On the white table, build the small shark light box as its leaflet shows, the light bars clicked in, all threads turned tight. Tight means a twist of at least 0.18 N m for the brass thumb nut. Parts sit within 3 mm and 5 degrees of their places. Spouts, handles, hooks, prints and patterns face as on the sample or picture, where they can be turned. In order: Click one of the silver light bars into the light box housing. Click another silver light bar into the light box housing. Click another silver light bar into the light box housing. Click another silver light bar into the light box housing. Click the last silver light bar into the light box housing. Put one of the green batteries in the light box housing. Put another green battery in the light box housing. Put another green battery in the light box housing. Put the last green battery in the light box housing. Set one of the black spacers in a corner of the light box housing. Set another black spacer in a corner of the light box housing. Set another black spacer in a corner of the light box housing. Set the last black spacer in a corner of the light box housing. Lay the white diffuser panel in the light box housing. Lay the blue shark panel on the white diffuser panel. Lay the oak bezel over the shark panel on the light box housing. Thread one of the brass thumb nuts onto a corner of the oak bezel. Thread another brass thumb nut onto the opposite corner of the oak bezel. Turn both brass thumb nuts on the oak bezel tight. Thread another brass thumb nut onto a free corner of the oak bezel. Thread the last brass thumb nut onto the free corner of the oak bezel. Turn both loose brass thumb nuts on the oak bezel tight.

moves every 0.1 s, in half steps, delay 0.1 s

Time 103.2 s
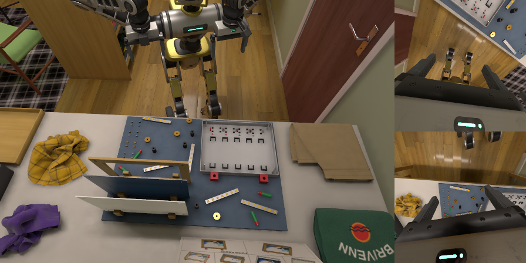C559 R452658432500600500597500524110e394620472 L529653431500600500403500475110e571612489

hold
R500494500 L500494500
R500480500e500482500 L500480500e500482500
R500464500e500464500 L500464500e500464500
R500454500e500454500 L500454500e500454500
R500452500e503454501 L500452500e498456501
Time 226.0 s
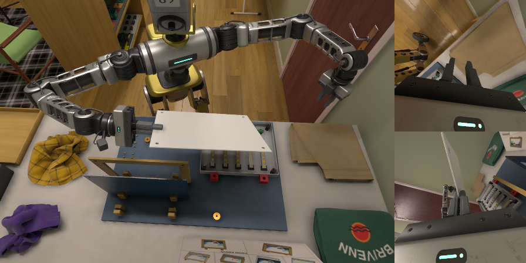C559 R477644341600507493490586450003e364657385 L627687397500600500555500417026e606648464

R591540565550502494500
R585540562548502495500
R577550557545500494500
R571562551541500495500
R557576543528500496500
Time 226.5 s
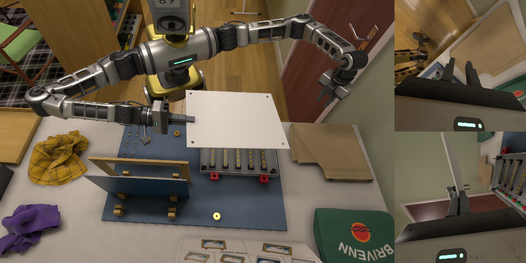C559 R499658356599508494491599491003e372652373 L627687397500600500555500417026e606647464

R542584533512498497500
R528590525
R518592515
R513594511
R510594510
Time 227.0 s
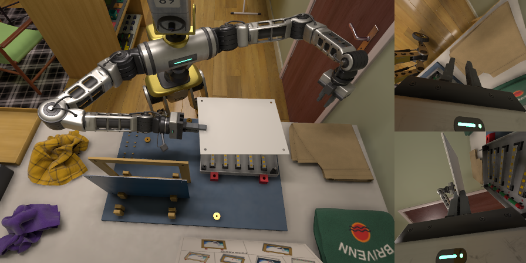C559 R508682362599510495490600500003e383656362 L627687397500600500555500417026e606648464

R510590510e520574495
R510584510e524566498
R508568509501500495500e519554501
R504548507
R503524505
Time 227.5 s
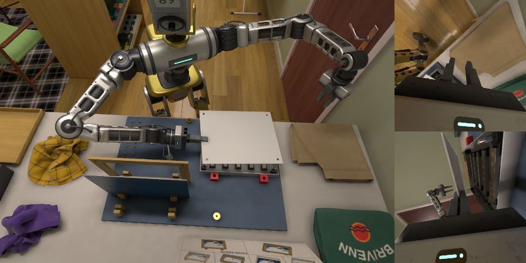C559 R510705363599510495490600500003e388674361 L627687397500600500555500417026e606647464

R502506503
hold
hold
hold
R502494503500500493500
R505492504501500490500
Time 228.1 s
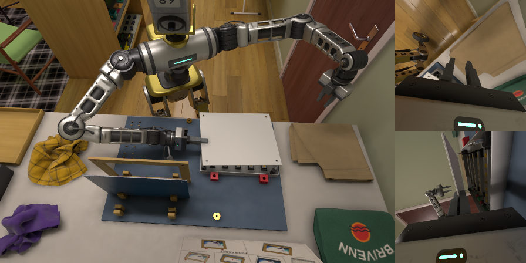C559 R510707364599510495490600500003e388676361 L627687397500600500555500417026e606647464

hold
hold
hold
R502494503500504493500
R501494502502506492500
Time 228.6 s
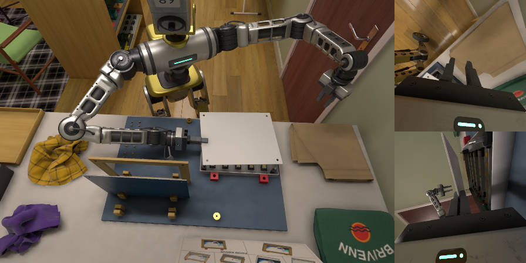C559 R510707364600508495492600500003e389677361 L627687397500600500555500417026e606647464

R501494502502506492500
R504494502500506493500
R504494502500506493500
R501494502499506491500
R501494502499506491500
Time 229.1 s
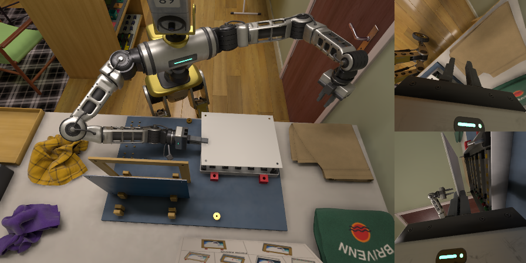C559 R510707364599507488494600501003e389678361 L627687397500600500555500417026e606647464

R502496503500506493500
R504500502
R502508503
R501514502499500494500e507506496
R501518502e509506495
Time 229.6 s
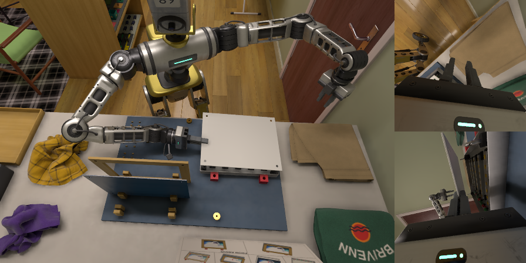C559 R510709364599505485495600501003e390679361 L627687397500600500555500417026e606647464

R503518501e506512499
R501518502e504516502
R501516502e502516503
R501516502e502516503
Re501510502
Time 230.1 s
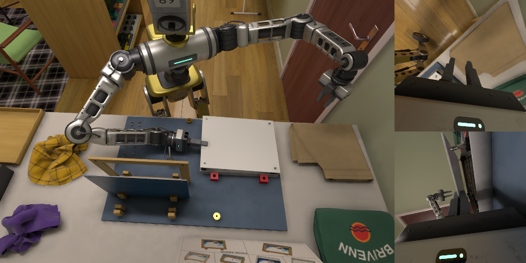C559 R510715364599505485495600500003e392682361 L627687397500600500555500417026e606647464

R501500502
hold
hold
R501496502500502500523
hold
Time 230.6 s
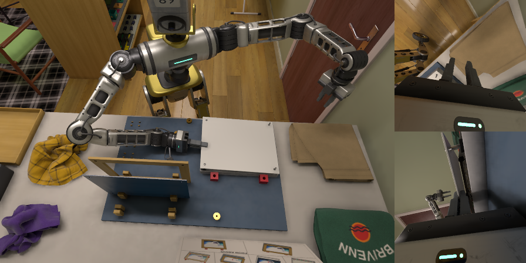C559 R510716364599506485494600501003e392682361 L627687397500600500555500417026e606647464

hold
hold
R497502499500500504500
R493502500502500515500
R489500502505500525500
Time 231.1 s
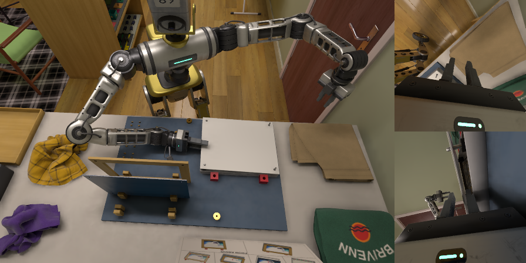C559 R510716364598511484489599501026e391680360 L627687397500600500555500417026e606647464

R486500504505500529500
R486500504505498532500
R488502503506498534500
R489504502505500529500
R489508502503500521500
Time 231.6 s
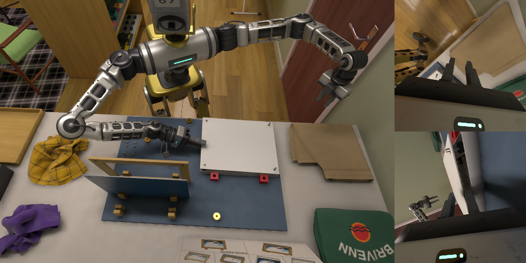C559 R507716365592536486465593505026e393666356 L627687397500600500555500417026e606647464

R491508501502500515500
R491506501
R491504501500500504500
R488504503
R489500502
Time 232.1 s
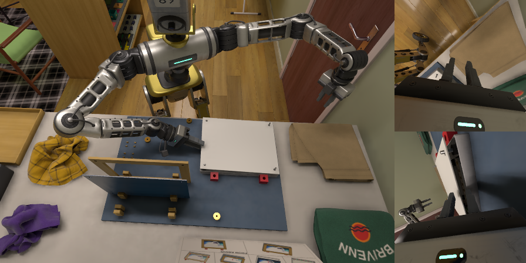C559 R504717365588545486456589506026e395658354 L627687397500600500555500417026e606647464

hold
hold
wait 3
R499502498
hold
hold
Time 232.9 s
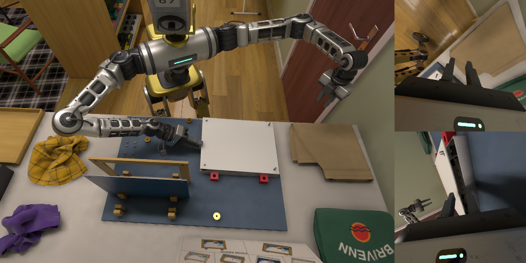C559 R503718365588545486455589506026e394658355 L627687397500600500555500417026e606647464

hold
R492474502
R484446505497500499500e471464517
R473436509485492497500e448476535
R466444513466482494500e432496546
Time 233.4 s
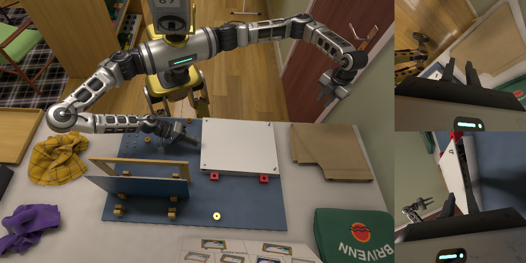C559 R501710366589544486456590504026e391654357 L627687397500600500555500417026e606647464

R467458515443472489500e431522552
R471472514429468486500
R475486512432472486500
R477490511440478489500
R479492512446482490500
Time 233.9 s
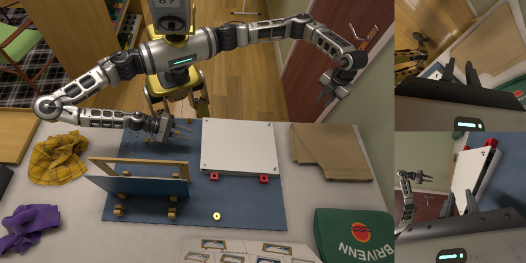C559 R493702369595528488470580448026e374659370 L627687397500600500555500417026e606648464

R480492509453486490500
R479494508460490491500
R481496507463490492500
R483496507464490493500
R480494505458492492500
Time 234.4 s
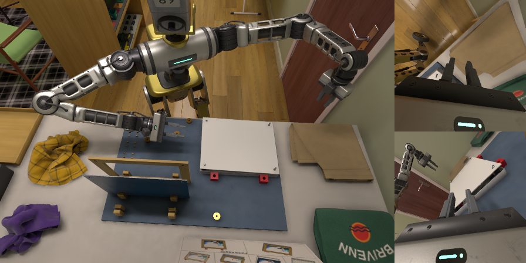C559 R487700372598516491484551416026e366665382 L627687397500600500555500417026e606647464

R467492503447492489500
R460490503436490486500
R445490497442490488500
R424490489453494490500
R409490479468496493500
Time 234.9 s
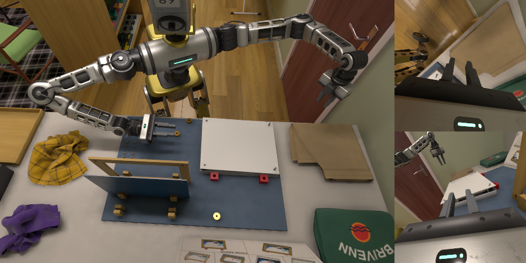C559 R475698371600503493493510401026e361662390 L627687397500600500555500417026e606647464

R401490472486498496503
R398490464e486456559
R398490460e494454538
R400490456e502454515
R399488454e505458504
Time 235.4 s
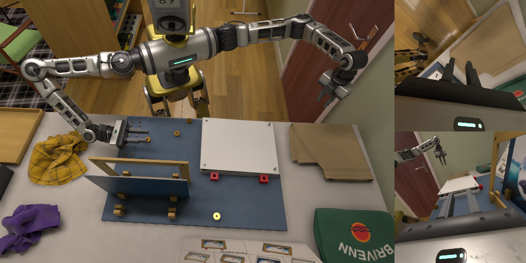C559 R446695362600500494494500400029e356648407 L627687397500600500555500417026e606648464

R398488453e504472500
R401488453
R432492466
R472496484e505488485
R497498495e509482479
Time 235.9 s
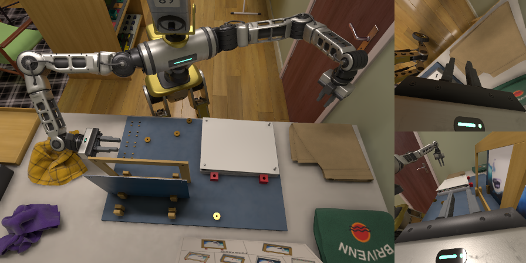C559 R425693353600500494494500400029e357643407 L627687397500600500555500417026e606647464

R502500499500500500500e510478478
Re511476480
Re511480480
Re511482480
Re514478476
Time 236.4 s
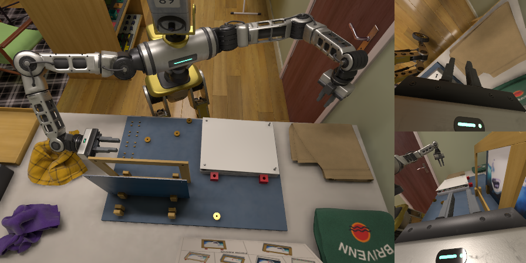C559 R425693353600500494494500400029e360638401 L627687397500600500555500417026e606648464

Re514480476
Re515480475
Re517480474
Re519480473
Re521480472
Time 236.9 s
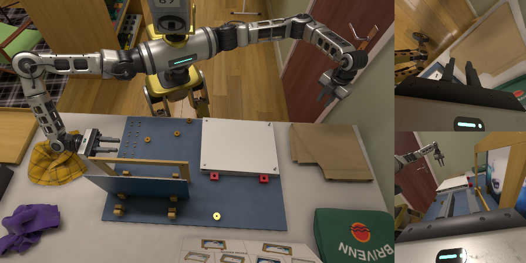C559 R425693353600500494494500400029e363633395 L627687397500600500555500417026e606647464

Re522482471
Re525482467
Re528482465
Re530482464
Re533484462
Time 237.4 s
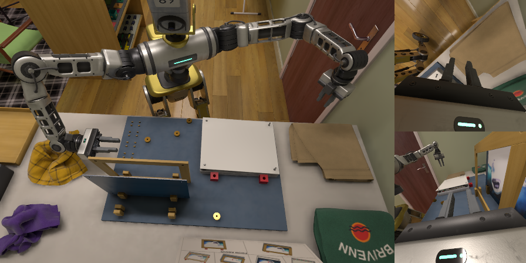C559 R425693353600500494494500400029e370628387 L627687397500600500555500417026e606647464

R482498489e526492469
R443494470e507508484
R419496448e489528493
R425506423e477554492
R450514411e474568495
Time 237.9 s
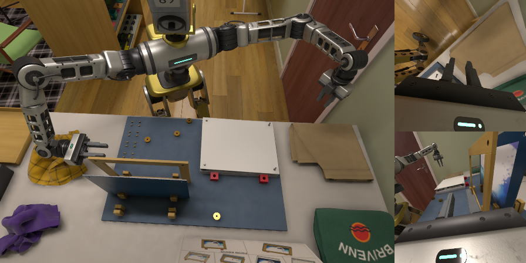C559 R413692345600500494494500400029e373628381 L627687397500600500555500417026e606647464

R478518418e475572496
R495518429e482566497
R502518432e496562481
R502518436
R503516441
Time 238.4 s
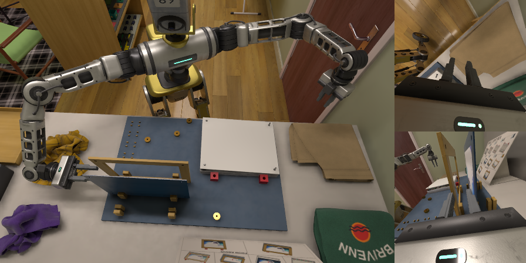C559 R409697323600500495495500400029e370648376 L627687397500600500555500417026e606647464

R502510460
R503506485
hold
hold
R512500497
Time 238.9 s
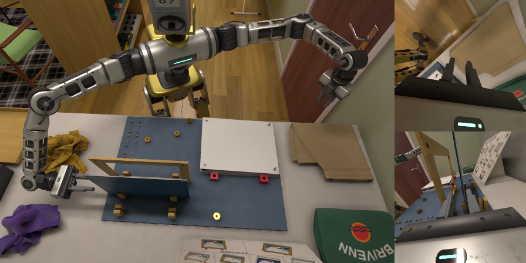C559 R410699318600500494494500400029e373651372 L627687397500600500555500417026e606647464

R528500496
R535500496
R533500497
R531500498
R525500499500500500471
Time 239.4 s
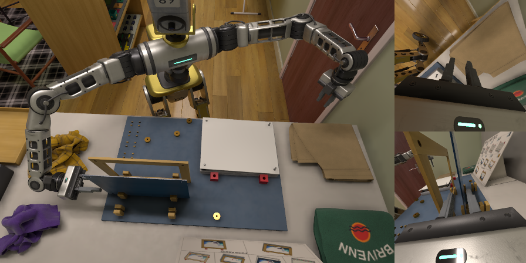C559 R417699317600500494494500400029e374649371 L627687397500600500555500417026e606647464

R514500501
R504500500
hold
hold
hold
R500496500
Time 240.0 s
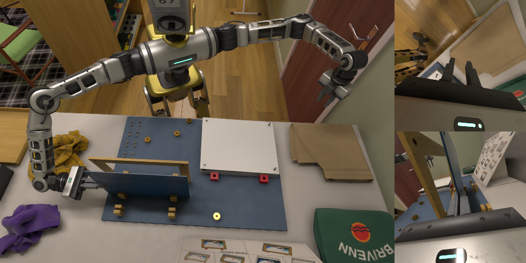C559 R419698317600500494494501400003e374649371 L627687397500600500555500417026e606647464

R500476500
R500450500
R500426500
R503414501
R503408501
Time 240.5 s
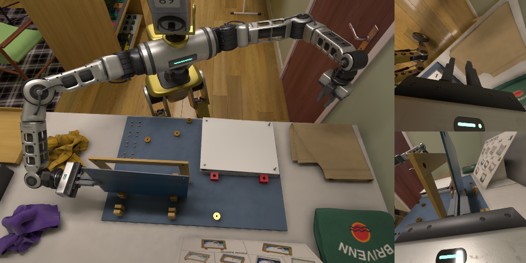C559 R419687316600504494494501400003e372640376 L627687397500600500555500417026e606647464

R503404501
R503388501
R503374501
R501364502
R502366503
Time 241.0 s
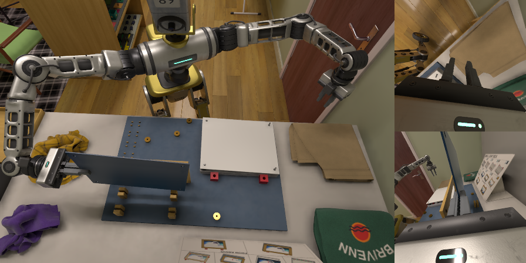C559 R419657316600503494494501400003e374623384 L627687397500600500555500417026e606647464

R507368505
R519374512500500493500
R547406533514500492500
R575448553528500493500
R591494565535500493500e499472554
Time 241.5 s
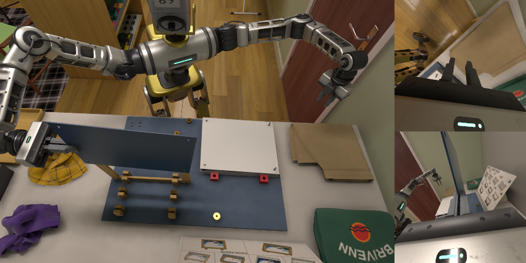C559 R429631323600503493493511401003e380608395 L627687397500600500555500417026e606647464

R598524568535500493500e475500549
R597542571534498492500e464520537
R600546576537496492500e474520520
R606548586545488490500
R602556584547492493500e486520487
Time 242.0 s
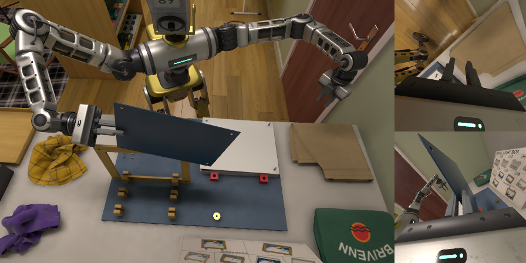C559 R453639338599504490489535407012e376608406 L627687397500600500555500417026e606647464

R599554583551496491500e482528481
R602548591552498490500
R501494506500500500500
hold
hold
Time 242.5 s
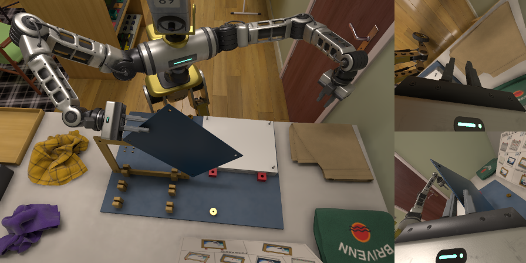C559 R465646343599508490487542410016e375609404 L627687397500600500555500417026e606647464

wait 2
R503500512510500494500
R502500508506498494500
R501500502497498495500
R500500496493498495500
R499500491491498496500
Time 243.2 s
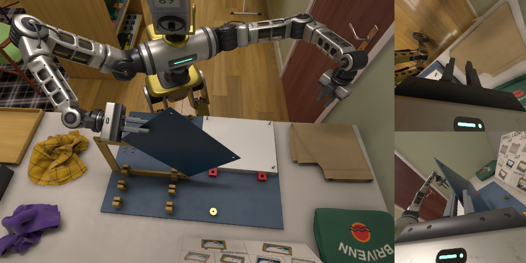C559 R465646343599507490488538408014e374610403 L627687397500600500555500417026e606647464

R500500488489498497500
R500500488487496498500
R499500487487496498500
R499500487489496497500
R497500488488494495500
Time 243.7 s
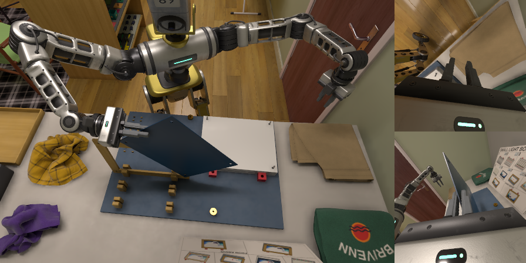C559 R464647338599508489487519403008e373613400 L627687397500600500555500417026e606647464

R497500488486494496500
R497500483492494498500
R498502480496496498500
R499502475
R498506469
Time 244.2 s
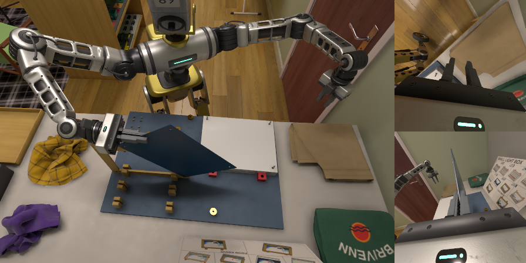C559 R464647333599508489489504401003e372616395 L627687397500600500555500417026e606647464

R496508461
R495512456
R494514455493488495500
R495516456
R496516470
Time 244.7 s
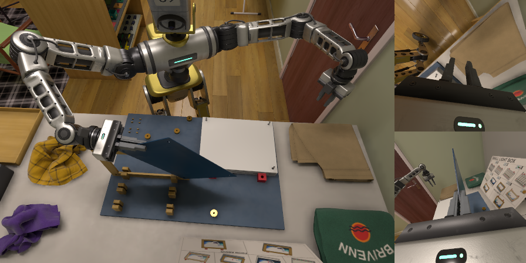C559 R463647326599508487486509401003e375617389 L627687398500600500555500417026e606647464

hold
hold
hold
R500512496499494498500
R501510502503496498500
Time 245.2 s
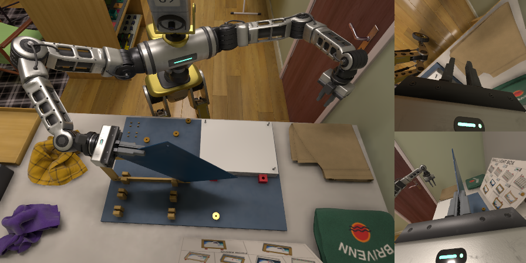C559 R463647324599506488487509401003e375618388 L627687398500600500555500417026e606647464

R504508507507496496500
R506506510510496494500
R508498509510498494500
R509486508 L500500500
R512482505506494494500
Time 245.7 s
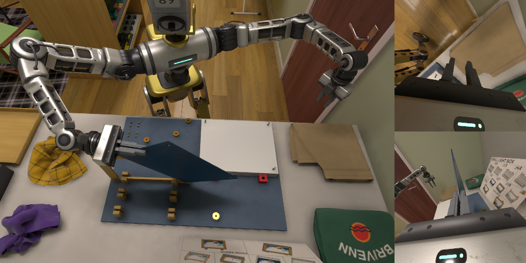C559 R464648324599506486486511402003e374618389 L627687397500600500555500417026e606647464

R512484500503492494500
R512488497500490493500
R512488497499490494500
R511490496496490493500
R510490494496492493500
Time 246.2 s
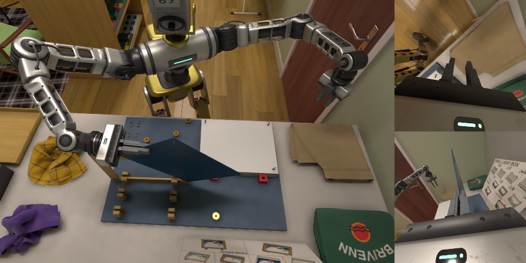C559 R467645324599506491491508401003e377616387 L627687397500600500555500417026e606647464

R504494495498496492500
hold
R499496503498500492500
R501494502
hold
